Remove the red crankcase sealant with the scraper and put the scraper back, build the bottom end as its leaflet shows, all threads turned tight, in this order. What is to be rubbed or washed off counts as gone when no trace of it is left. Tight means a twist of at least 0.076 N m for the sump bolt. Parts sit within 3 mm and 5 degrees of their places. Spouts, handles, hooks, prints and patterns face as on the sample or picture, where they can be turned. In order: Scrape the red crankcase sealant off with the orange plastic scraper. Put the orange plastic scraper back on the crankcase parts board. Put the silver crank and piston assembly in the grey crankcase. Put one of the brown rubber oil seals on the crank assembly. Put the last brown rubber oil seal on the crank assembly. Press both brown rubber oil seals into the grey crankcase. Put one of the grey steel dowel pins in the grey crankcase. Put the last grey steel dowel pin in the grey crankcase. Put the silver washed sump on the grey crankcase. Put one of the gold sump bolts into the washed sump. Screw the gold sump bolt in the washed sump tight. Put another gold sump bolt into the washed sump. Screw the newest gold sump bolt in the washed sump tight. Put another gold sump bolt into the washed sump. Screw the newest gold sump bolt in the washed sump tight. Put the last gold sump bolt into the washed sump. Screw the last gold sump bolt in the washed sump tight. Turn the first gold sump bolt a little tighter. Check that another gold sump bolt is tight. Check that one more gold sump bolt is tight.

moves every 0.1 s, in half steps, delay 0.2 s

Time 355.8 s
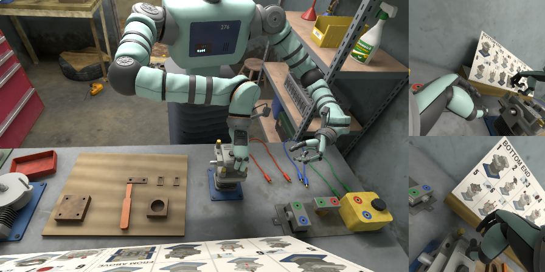C547 R524626340500600500516500401009t514524590i514555591m506536562e448578369 L576632359404526490490500600012t513478604i513444605m505463562e619623460

R471516498500466500500
R487518499500482500500
R495516502500492500500
R497510501
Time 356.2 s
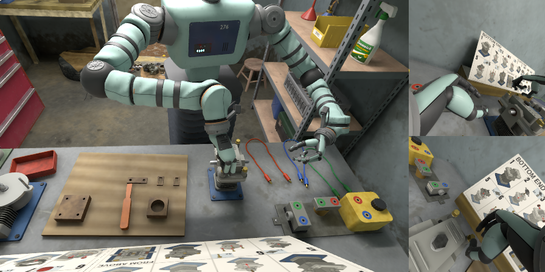C547 R519630340500600500537500407009t514524590i514555591m506536562e436582371 L576632359404526490490500600012t513478604i513444605m505463562e619623460

R499502502
hold
hold
Rt501504500i501495500
hold
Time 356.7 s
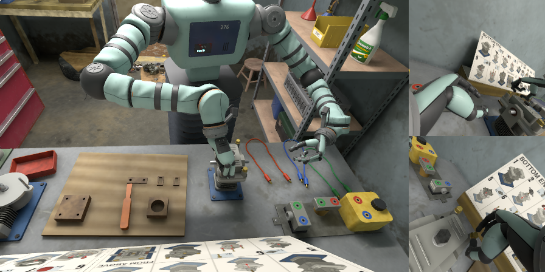C547 R519631340500600500538500408009t514524590i514555592m506536562e436583372 L576632359404526490490500600012t513478604i513444605m505463562e619623460

Ri500495500
Rt500502500i500495500
Rt500502500i499500500
Ri500501500
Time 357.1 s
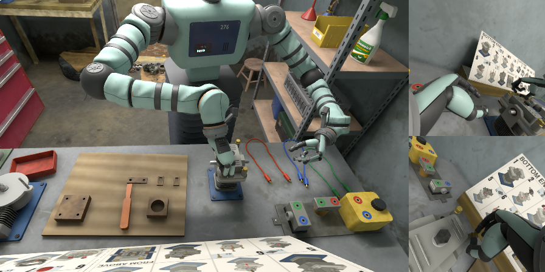C547 R519631340500600500538500407003t515528591i515551592m506536562e436583372 L576632359404526490490500600012t513478604i513444605m505463562e619623460

Rt500501498i501495497
Rt501509494i503486492m500500498
Rt502517489i504480487m500500497
Rt503518489i505480486
Rt503520488i505479485m500500497
Rm500500497
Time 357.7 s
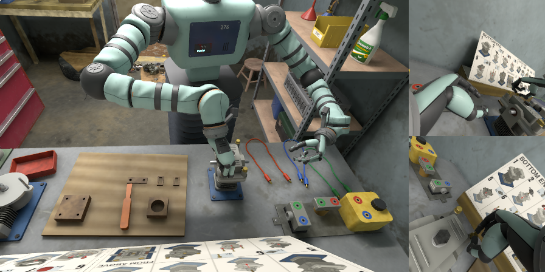C547 R519631339500600500538500407001t515529589i515549592m506536560e436583372 L576632359404526490490500600012t513478604i513444605m505463562e619623460

hold
Ri505479484m500500497
R498498503501504498500
R498498503501512498500
